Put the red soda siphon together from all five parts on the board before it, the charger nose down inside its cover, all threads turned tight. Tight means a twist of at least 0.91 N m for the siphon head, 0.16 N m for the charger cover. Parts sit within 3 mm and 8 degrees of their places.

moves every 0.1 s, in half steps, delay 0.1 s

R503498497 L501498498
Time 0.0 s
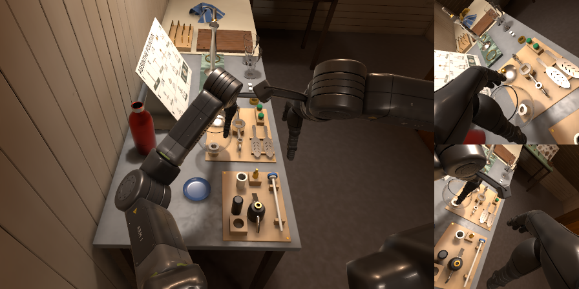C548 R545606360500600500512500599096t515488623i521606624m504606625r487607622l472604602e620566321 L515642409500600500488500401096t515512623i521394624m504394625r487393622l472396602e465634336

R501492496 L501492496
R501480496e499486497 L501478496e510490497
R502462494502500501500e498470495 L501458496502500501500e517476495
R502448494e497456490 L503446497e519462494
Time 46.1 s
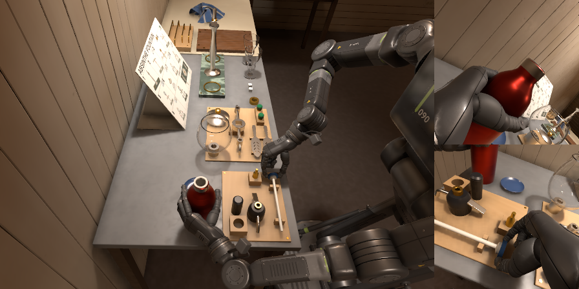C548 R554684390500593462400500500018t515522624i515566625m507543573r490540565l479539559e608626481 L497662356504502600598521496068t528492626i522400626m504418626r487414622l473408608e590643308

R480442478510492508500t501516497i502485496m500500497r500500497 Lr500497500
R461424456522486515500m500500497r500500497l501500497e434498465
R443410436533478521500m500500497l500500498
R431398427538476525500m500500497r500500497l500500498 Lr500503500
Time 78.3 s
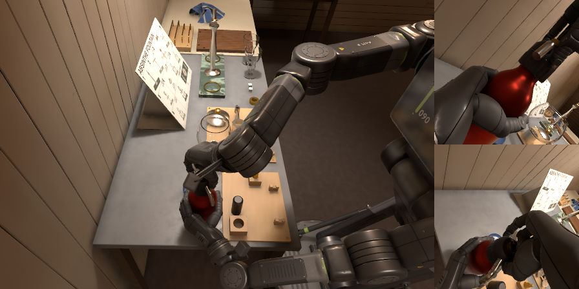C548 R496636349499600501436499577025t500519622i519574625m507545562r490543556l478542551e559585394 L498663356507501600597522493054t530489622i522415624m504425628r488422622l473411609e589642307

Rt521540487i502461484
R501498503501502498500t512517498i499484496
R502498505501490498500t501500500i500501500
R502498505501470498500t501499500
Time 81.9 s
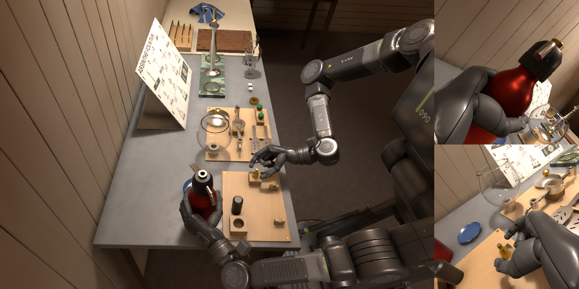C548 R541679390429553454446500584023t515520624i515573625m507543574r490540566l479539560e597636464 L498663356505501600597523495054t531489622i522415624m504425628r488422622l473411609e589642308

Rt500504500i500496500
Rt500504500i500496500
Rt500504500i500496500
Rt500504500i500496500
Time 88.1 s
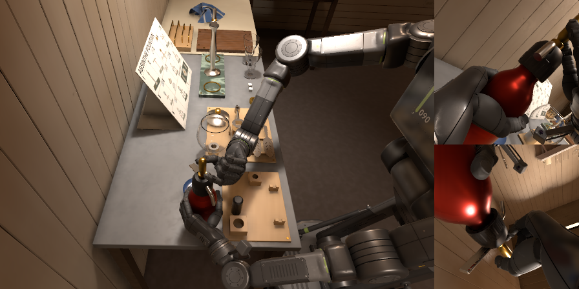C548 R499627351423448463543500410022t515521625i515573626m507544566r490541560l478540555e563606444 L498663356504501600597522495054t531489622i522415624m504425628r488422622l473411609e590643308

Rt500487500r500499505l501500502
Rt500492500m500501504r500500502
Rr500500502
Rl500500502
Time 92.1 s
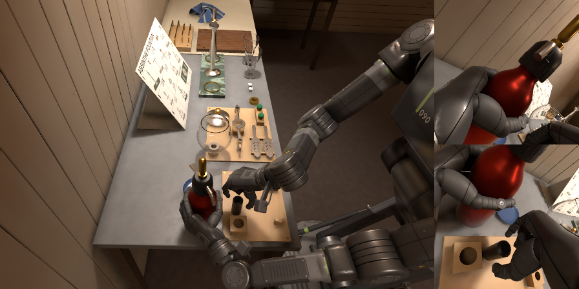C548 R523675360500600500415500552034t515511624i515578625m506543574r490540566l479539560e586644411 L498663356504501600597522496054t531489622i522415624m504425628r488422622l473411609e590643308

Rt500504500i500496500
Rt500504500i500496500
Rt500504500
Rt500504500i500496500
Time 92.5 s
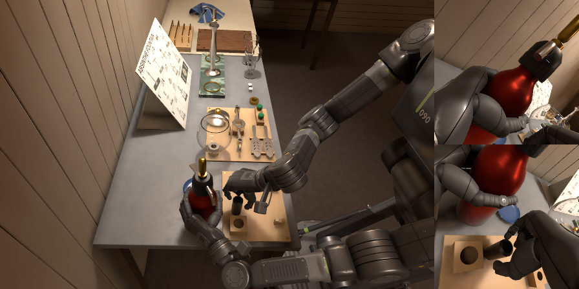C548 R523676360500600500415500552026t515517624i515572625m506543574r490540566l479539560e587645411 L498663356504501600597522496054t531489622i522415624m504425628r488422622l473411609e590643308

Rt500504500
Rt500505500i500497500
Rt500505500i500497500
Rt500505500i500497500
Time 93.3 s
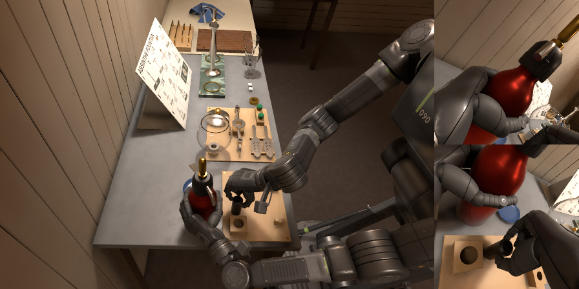C548 R523676360500600500415500552017t515524625i516568625m507543574r490540566l479539560e587645411 L498663356504501600597522496054t531489622i522415624m504425628r488422622l473411609e590643308

R486416527500462500500t502515496i502485496l501500497e470478553
R478392541501440498500t501514496m500500497r500500497l501500497e459466581
R473374545500424500500t501514496i502485496m500500497r500500497e445440603
R473362539500416500500m500500497r500500497l501500498e442424600
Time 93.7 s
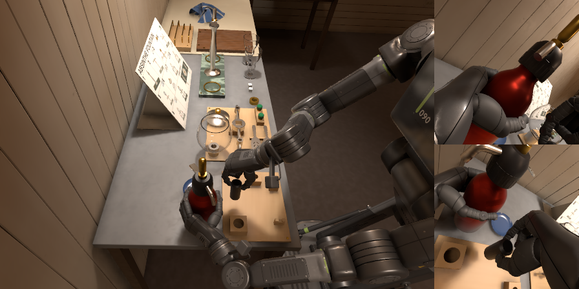C548 R520659365500600500403500525014t516526624i516567625m507544571r490540563l479539556e582641421 L497663356504501600597522496054t531489622i522415624m504425628r488422622l473411609e590643308

R472356528500412500500m500500497r500500497l500500498e445416580
R473354516501412498500m500500497r500500497l500500498e451416552
R468356501499408497500
R462356486498404499500t500514497m500500497r500501497l500501498
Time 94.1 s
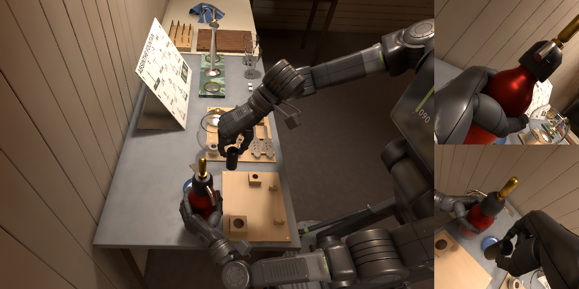C548 R516630371500600501406501466014t516526624i515566625m507544567r490540559l479539554e571625437 L497663356504501600597522496054t531489622i522415624m504425628r488422622l473411609e590643308

R457368467498398499500
R452382450500396500500
R454418440498408499500m500501498r500501499l500501499e455394436
R455448438498422499500e468400431
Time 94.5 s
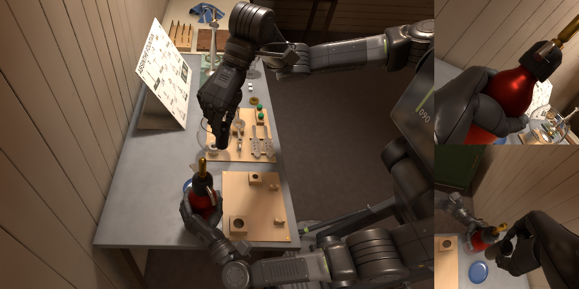C548 R507605364501600501449501414014t515526624i515566625m507544564r490541557l478540552e560605432 L497663356504501600597522496054t531489622i522415624m504425628r488422622l473411609e590643308

R455470443500434500500
R460482447499444502500r500501499l500501499
R465496451499454502500
R476500468500470500500
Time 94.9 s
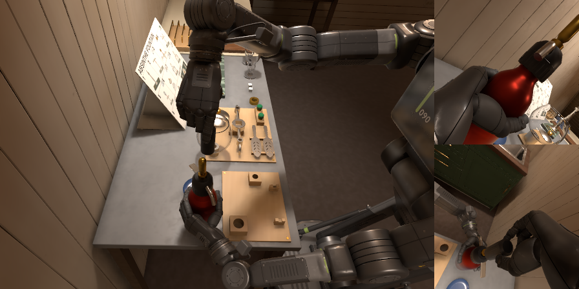C548 R499599353501600500491500400015t515526624i515566625m507545563r490542556l478542551e555586416 L497663356504501600597522496054t531489622i522415624m504425628r488422622l473411609e590643308

hold
R494502500
hold
hold
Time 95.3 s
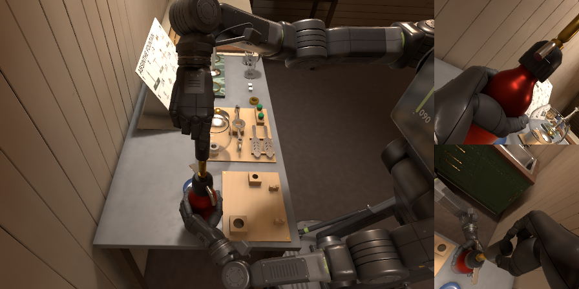C548 R497599350501600501500501400015t515526624i515566625m507545563r490542556l478542551e556578407 L497663356504501600597522496054t531489622i522415624m504425628r488422622l473411609e590643308

R499508504497500501500
R500518506
R498528506498500499500
R499532504
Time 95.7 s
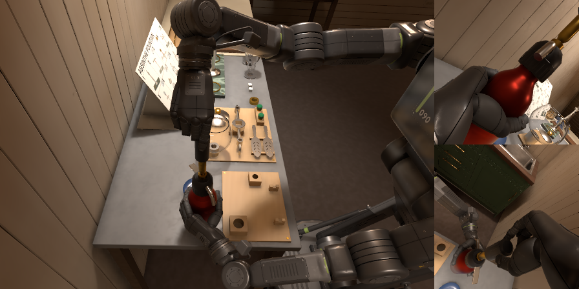C548 R497601350500600499500499400015t515526624i515566625m507545563r490542556l478542551e555581409 L497663356504501600597522496054t531489622i522415624m504425628r488422622l473411609e590643308

R497542501
R498552499e499530515
R499554497
R498548499
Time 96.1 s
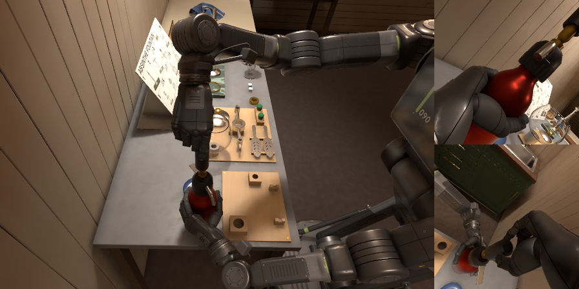C548 R497610350500600499500499400015t515526624i515566625m507545563r490542556l478542551e555586411 L497663356504501600597522496054t531489622i522415624m504425628r488422622l473411609e590643308

R498528499
R498512499
hold
hold
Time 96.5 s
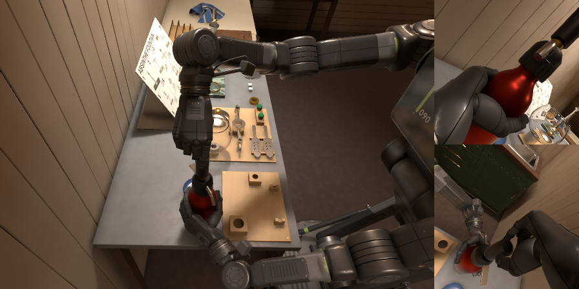C548 R497615350500600499501499400015t515526624i515566625m507545563r490542556l478542551e556590412 L497663356504501600597522496054t531489622i522415624m504425628r488422622l473411609e590643308

hold
R498502499
R498506499
R498510499
R498510499500502500500
R498506499500516500500
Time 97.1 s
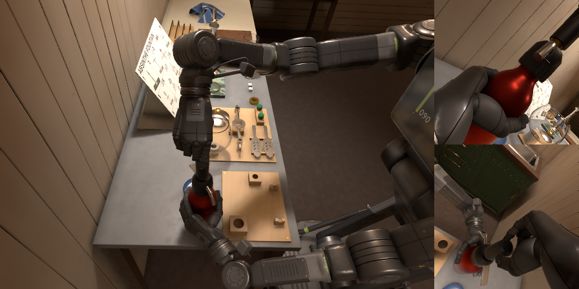C548 R497616350500600499500499400015t515526624i515566625m507545563r490542556l478542551e556591412 L497663356504501600597522496054t531489622i522415624m504425628r488422622l473411609e590643308

R497504501502534501500
R497504501503564499500
R497504501503592499500
R497504501500606500500
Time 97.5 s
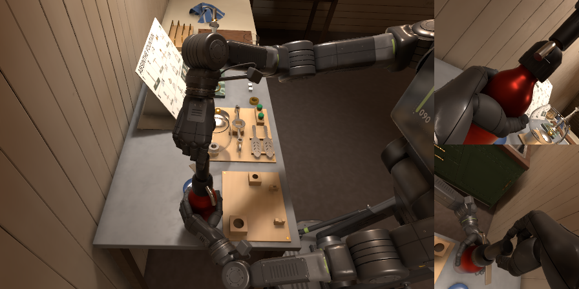C548 R497616350500600500478500402014t515526624i516566625m507545563r490542556l478542551e556596417 L497663356504501600597522496054t531489622i522415624m504425628r488422622l473411609e590643308

R497504501500610500500
R497504501500610500500
R498504499500610500500
R498504499502610501500
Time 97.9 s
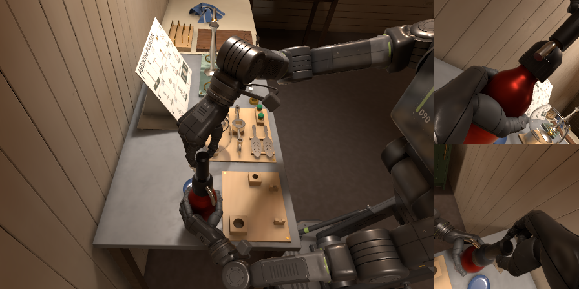C548 R497617350500600500418500442014t515526624i516566625m507545563r490542556l478542551e558601422 L497663356504501600597522496054t531489622i522415624m504425628r488422622l473411609e590643308

R498504499503612499500
R497504501503612499500e499474423
R498504499503610499500e498448425
R498506499503610499500e500422425
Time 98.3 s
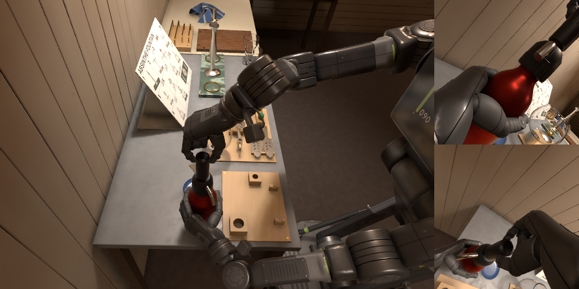C548 R497617350500600499401501513014t514526624i516566625m507545563r490542556l478542551e557599411 L497663356504501600597522496054t531489622i522415624m504425628r488422622l473411609e590643308

R497504501502604501500e505412423
R499504502502570501500t503514497r499501500
hold
hold
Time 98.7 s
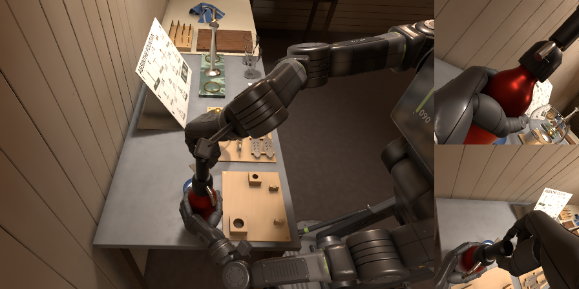C548 R497617350499600500429500570015t514526624i515566625m507545563r490542556l478542551e558585397 L497663356504501600597522496054t531489622i522415624m504425628r488422622l473411609e590643308

hold
R497500501500500500500
hold
hold
hold
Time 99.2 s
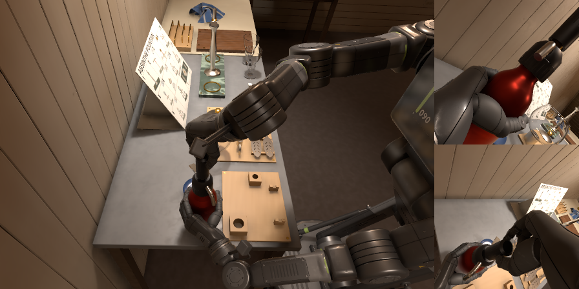C548 R497617350499600500431500572015t515526624i516566625m507545563r490543556l478542551e558585396 L497663356504501600597522496054t531489622i522415624m504425628r488422622l473411609e590643308

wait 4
R498502499501492498500t502511497i501490497
R497504501501478498500t500503499i500497499e492496527
R496502500501444498500t500499500i500501500e484484571
R495502502499410497500t499498500e481488604
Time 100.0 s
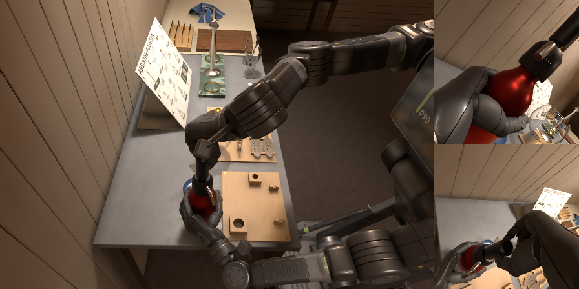C548 R497617350500600501424500565016t516525624i515567625m507545563r490543556l478542551e557584398 L497663356504501600597522496054t531489622i522415624m504425628r488422622l473411609e590643308

R497502503499390497500t499498500i500502500
R499500502498382499500t499498500i500503500
R500500500498380499500t499498500e501514596
R499500497498382499500m500499503r500499502l500499502
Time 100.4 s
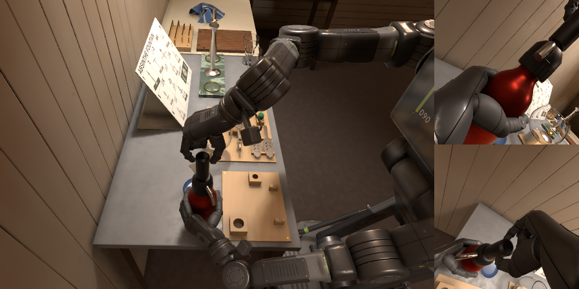C548 R497617351501600501400501496020t515522624i515569625m507545563r490543556l478542551e555584419 L497663356504501600597522496054t531489622i522415624m504425628r488422622l473411609e590643308

R497498497498386499500t500499500i500501500m500499507r500499504l500499503
R497498497497388501500i500501500m500499508r501497505l501498506e505502534
R498498499496392500500m500500506r500499506l501499504
R496498500496394499500i500501500m500500505r500500504l500500503
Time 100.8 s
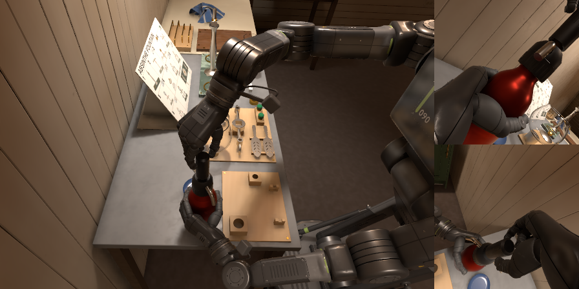C548 R497617350500600502432502427021t515521624i515571625m507543570r490540561l478540555e556586430 L497663356504501600597522496054t531489622i522415624m504425628r488422622l473411609e590643308

R499500497498400499500m500500502r500500504l500500502
R499500497498408499500m499500502r500500502
R499500497500416500500r500500502
R499500497499442502500r500500501l501500501
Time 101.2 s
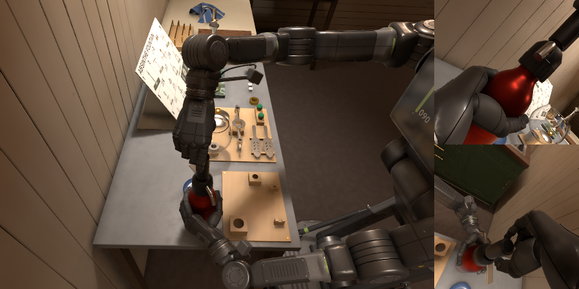C548 R497617350501600500490501400021t515521624i515572625m506543573r490540565l478540558e555586422 L497663356504501600597522496054t531489622i522415624m504425628r488422622l473411609e590643308

R499500497499472502500
hold
Rl500499501
R497500501500500500500
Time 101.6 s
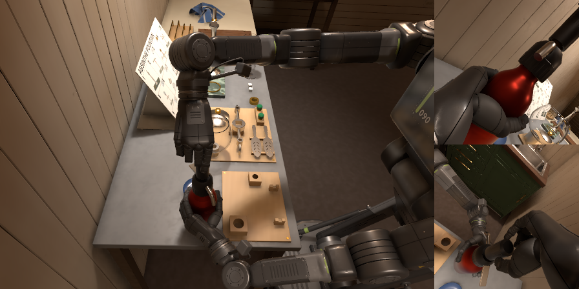C548 R498617350500600500510500400021t515521624i515572625m506543574r490540566l479540559e555583413 L497663356504501600597522496054t531489622i522415624m504425628r488422622l473411609e590643308

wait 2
R498500499500502500500t500505500i500497500
R498500499500504500500
R497500501501508498500t500505500i500497500
R497500501501510498500t500499500i500497500
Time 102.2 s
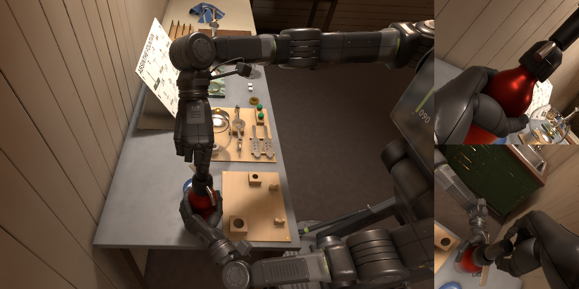C548 R497617350500600500509500400018t515524624i515570625m506543574r490540566l478539559e555583414 L497663356504501600597522496054t531489622i522415624m504425628r488422622l473411609e590643308

R498500499500516500500t500499500i499497500
R498500499500526500500i499496500e499510536
R496500500502552501500i500496500
R496500500502580501500t500502500i500499500
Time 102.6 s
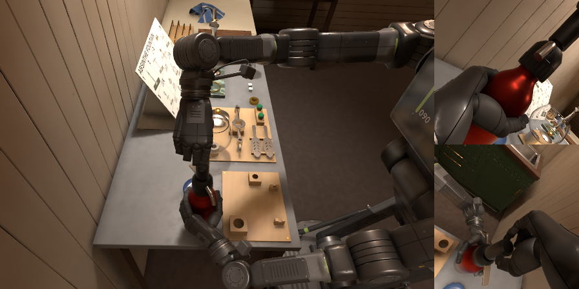C548 R497617350501600500497500400017t515524624i515568625m506543574r490540566l478539559e555585418 L497663356504501600597522496054t531489622i522415624m504425628r488422622l473411609e590643308

R497502501500596500500t501508498i501493498m500500499r500500499l501500499
R500502500498600499500t502514496i502487496m500500497r500500497l501500497
R498500499498602499500t502517496i502483495
R499500497500604500500m500500497r500500497l501500497
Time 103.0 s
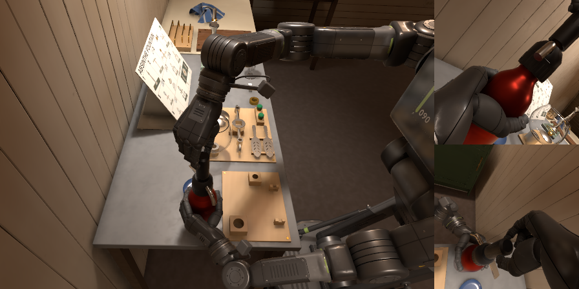C548 R497617351501600501441501419014t514526624i515567625m506543573r490540565l479539558e556586430 L497663356504501600597522496054t531489622i522415624m504425628r488422622l473411609e590643308

R499500497500608500500m500500497r500500497l501501497
R499500497502614501500m500500497
R496500499502622501500t503516496m500500497r500500497l500500498
R496500499502626501500m500500497r500500497l500500498e499480393
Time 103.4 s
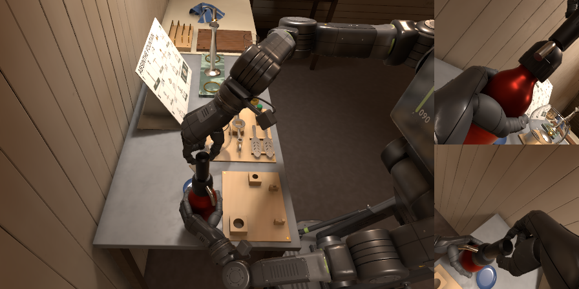C548 R497617351501600500402501479013t514526624i515566625m506543569r490540561l479540554e555583426 L497663356504501600597522496054t531489622i522415624m504425628r488422622l473411609e590643308

R498500499502628501500e508468381
R498500499502614501500m500500497r500501498l500501498e513454383
R497500501502596501500e523454393 Le503504499
R497498503501584498500
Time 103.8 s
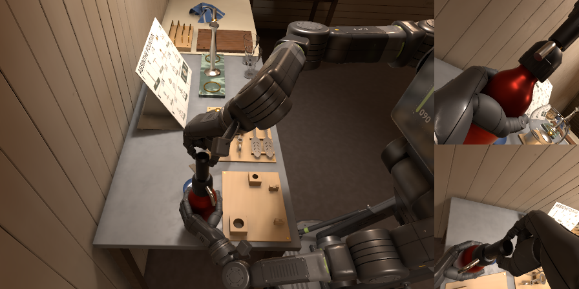C548 R497617350500600500418500558014t513526624i515565625m506543565r490540558l479540552e556577405 L497663356504501600597522496054t531489622i522415624m504425628r488422622l473411609e590642308

R497498503501566498500t505517496i502486496m500501499r499501499l500501499
R497500501501538498500
R497500501
Rt506518495m500501499r500501499l500501500
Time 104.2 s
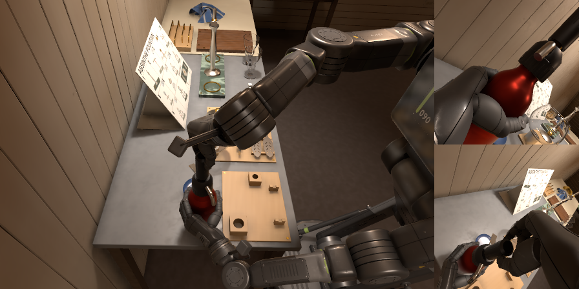C548 R497617350500600500450500587014t512526624i515565625m506544563r490541557l478541551e561574388 L497663356504501600597522496054t531489622i522415624m504425628r488422622l473411609e590643308

hold
Rt505514497i502489497
R497500501500494500500t502505499i501496499
R497500501500482500500t499499500i500501500m500499501r500499500l500499500
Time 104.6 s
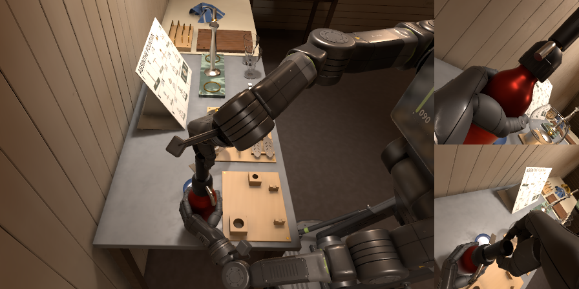C548 R497617351500600501451500587015t513526624i515566625m506545563r490542556l478542551e561574387 L497663356504501600597522496054t531489622i522415624m504425628r488422622l473411609e590643308

R497500503498458499500
R497500503499432497500t500499500i500502500e475494597
R499500504499414497500t500498500i500502500
R499500502499396497500t500498500i500503500
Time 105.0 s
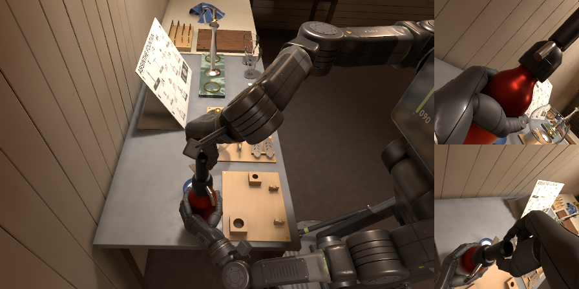C548 R497617350499600501430499572018t512523624i515567625m506544563r490541556l478541551e557574399 L497663356504501600597522496054t531489622i522415624m504425628r488422622l473411609e590643308

R500500500499382497500t500498500e489504622
R500500500499374497500
R501500498499372497500t501500500i500501500m500500504r500499502l500500502
R499498497498380499500t502501500i500501500m500500506r500499506l501499503e505514579
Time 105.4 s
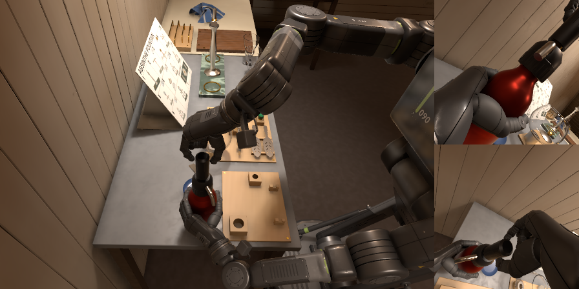C548 R497617351500600501400500504021t513521624i515570625m506544563r490541556l478541551e555574421 L497663356504501600597522496054t531489622i522415624m504425628r488422622l473411609e590643308

R498498499498390499500i500501500m500500506r500499505l501498506
R498498499498396499500m500500506
R498500499498400499500m500500505r500500502l500500503
R497500497498402499500m500499503r500500502l500500502
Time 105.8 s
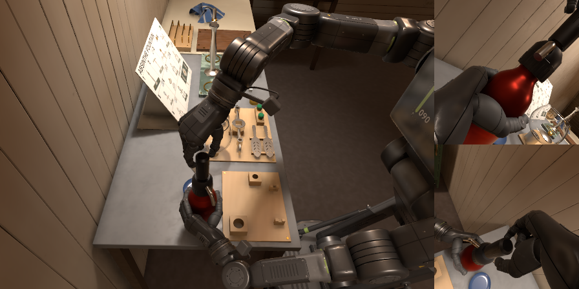C548 R497617351500600501426501433021t514521624i515571625m506544570r490540562l478539556e556578432 L497663356504501600597522496054t531489622i522415624m504425628r488422622l473411609e590643308

R497498497498406499500m500500502r500500502
R499500497498408499500r500500502l500500502
R501500498498416499500r500500502e494486419
R501500498500444500500r500500502l501500501
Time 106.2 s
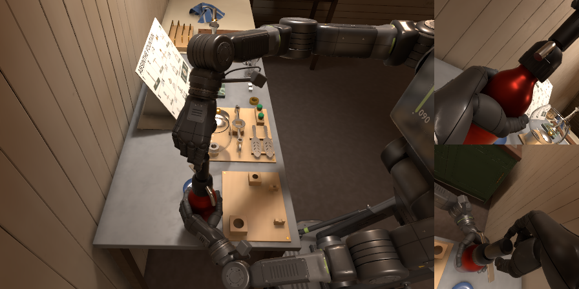C548 R497617350500600500481501402021t514522624i515572625m506543574r490540564l478539558e555583424 L497663356504501600597522496054t531489622i522415624m504425628r488422622l473411609e590643308

hold
hold
R497500501500500500500 L507526498
hold
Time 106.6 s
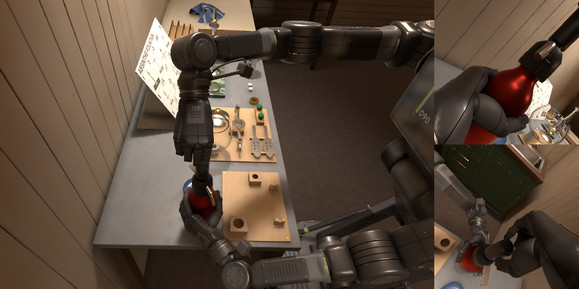C548 R497617350500600500506500400021t514522624i515572625m506543574r490540566l479539559e555580416 L497663356504501600597522496054t531489622i522415624m504425628r488422622l473411609e590643308

hold
R498500499500502500500t501506500i500496500
R498500499499504502500
R497500501499508502500i500496500
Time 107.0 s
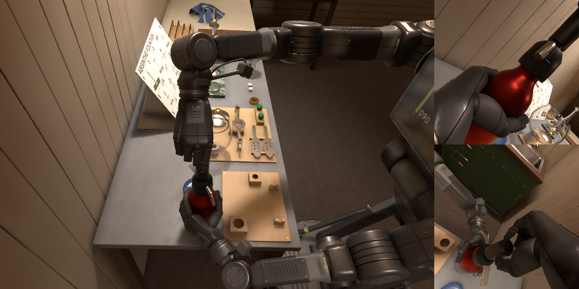C548 R497617350500600500505500400018t515524625i515570625m506543574r490540566l479539559e555580416 L497663356504501600597522496054t531489622i522415624m504425628r488422622l473411609e590643308

R498500499500510500500t500499500i500496500
R498500499500516500500t500503499i500498499
R498500499500526500500t501510497i501492498m500500499r500501498l500500499
R497500501500552500500t502518495i502487496m500500497r500500497l500500497
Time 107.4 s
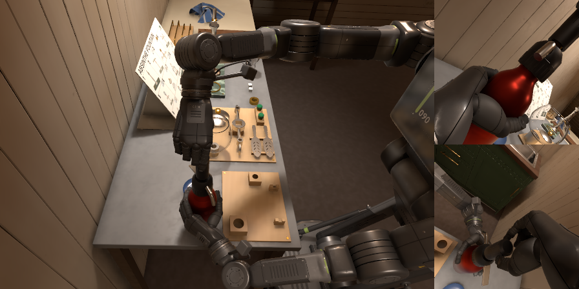C548 R497617350500600500496500400015t515525624i515568625m506543574r490540566l479539559e555581419 L497663356504501600597522496054t531489622i522415624m504425628r488422622l473411609e590643308

R497500501500578500500t502518495i502485496e504490565
R497500501500592500500m500500497r500500497l501500497
R498500499498594499500m500500497r500500497l501501498
R498500499498594499500m500500497l501501498
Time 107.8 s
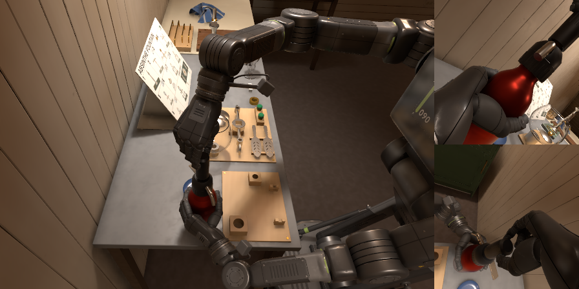C548 R497617350500600501447500415013t515527624i516567625m506543570r490540562l479539556e556580430 L497663356504501600597522496054t531489622i522415624m504425628r488422622l473411609e590643308

R496500499498598499500m500500497r500500497l500500498
R496500499500602500500
R496500499500608500500t503516496m500500497r500501497l500500498
R496500500500616500500
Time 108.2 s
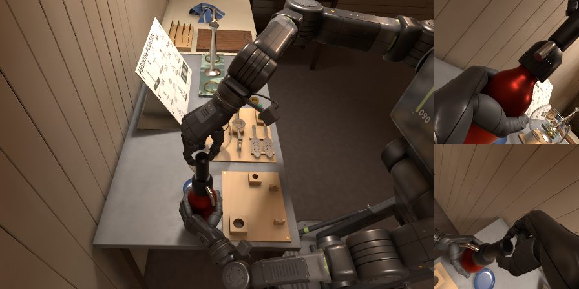C548 R497617350500600500406500467013t514527624i516567625m506544567r490540559l479540554e556573430 L497663356504501600597522496054t531489622i522415624m504425628r488422622l473411609e590643308

R496500500501624498500m500500497l500501498e498484395
R496500500501628498500
R496500500502622501500t503518495m500501498r499501499
R497500501502602501500
